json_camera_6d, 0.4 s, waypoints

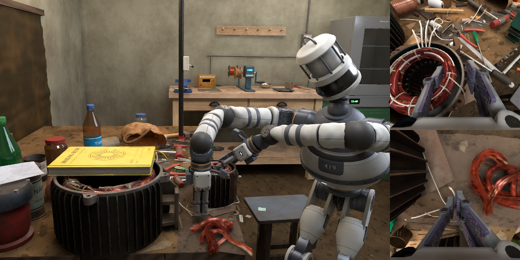R 18 261 1036, 0 96 27, 13 27 -95, 2. L 100 131 1203, -67 49 55, 52 -21 83, 48. Camera 532, 1 -97 -24
{"right": {"position": [0.018, 0.261, 1.036], "rotation": [0.991, -0.033, 0.130, 0.134, 0.266, -0.955], "gripper": 0.002}, "left": {"position": [0.100, 0.131, 1.203], "rotation": [-0.526, -0.843, 0.115, 0.522, -0.213, 0.826], "gripper": 0.048}}

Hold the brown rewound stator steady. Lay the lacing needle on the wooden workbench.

{"right": {"position": [0.017, 0.264, 1.025], "rotation": [0.970, -0.063, 0.234, 0.242, 0.257, -0.936], "gripper": 0.000}, "left": {"position": [0.099, 0.131, 1.203], "rotation": [-0.514, -0.849, 0.120, 0.522, -0.199, 0.830], "gripper": 0.040}}
